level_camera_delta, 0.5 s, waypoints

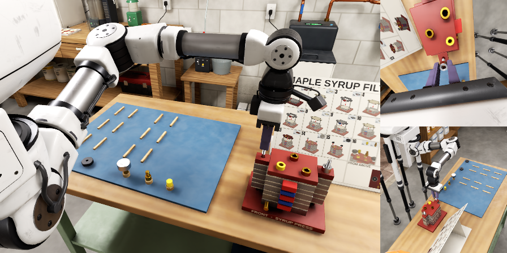R 171 375 471, 0 100 1, -37 1 -93, 19. Base. Camera 567, -2 57 82, 100 3 0

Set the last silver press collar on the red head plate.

R500505500500500500490 B500500500
